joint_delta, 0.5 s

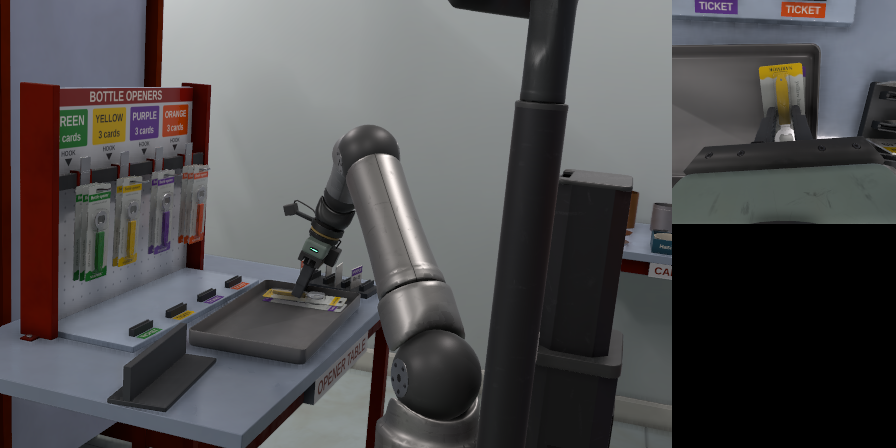R joints 48 44 -18 72 35 62 -85, 443 -526 813, 34 5 -94, 15 -99 0, 22. Torso joints 340. Base. Camera -153 1003 1279, 32 -93 -19, -94 -34 7

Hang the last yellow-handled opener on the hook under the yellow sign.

R497479492453491576571478 B500500500
